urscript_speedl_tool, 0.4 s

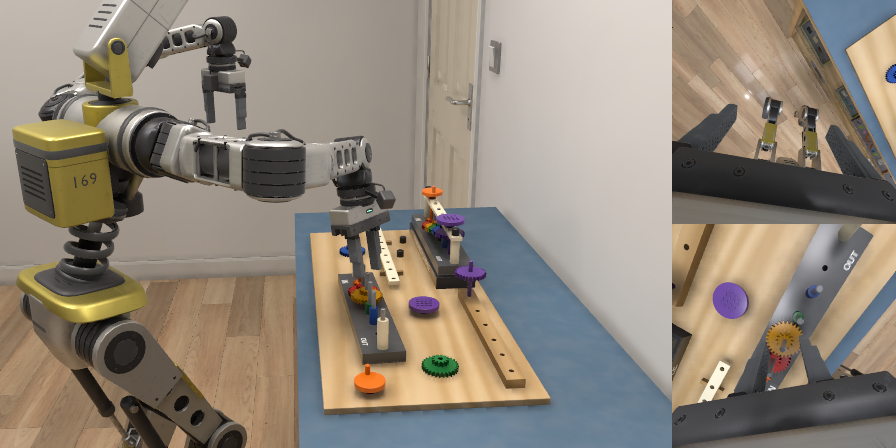R 51 501 1196, 14 98 -11, -66 0 -75, 37. L -267 320 1671, 0 100 0, 70 0 -71, 110. Base. Camera 610, 0 33 94, 100 1 0

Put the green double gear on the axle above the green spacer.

speedl(in_tool([0.169, 0.051, -0.054, 0.00, 0.00, 0.02]), a=5) # right
rq_move(169) # right
speedl(in_tool([0.000, 0.000, 0.000, 0.00, 0.00, 0.00]), a=5) # left
rq_move(0) # left
set_base([0.000, 0.000, 0.000])
